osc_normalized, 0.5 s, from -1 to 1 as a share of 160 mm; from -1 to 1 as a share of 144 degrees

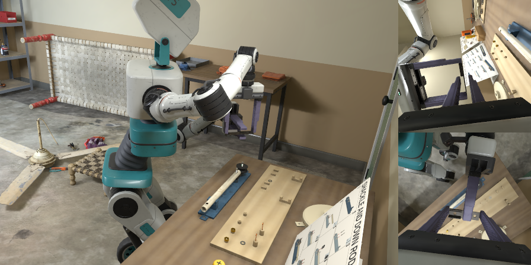R 334 -275 251, 1 -3 -100, 100 6 1, 93. L 342 -279 240, 6 -100 0, 1 0 -100, 24. Base. Camera -31 -1369 701, 18 91 -38, 98 -17 6

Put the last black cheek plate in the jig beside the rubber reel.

[0.000, 0.000, 0.000, -0.002, -0.001, 0.000, -0.30, 0.000, 0.000, 0.000, 0.000, 0.000, 0.000, 0.99, 0.000, 0.000, 0.000]
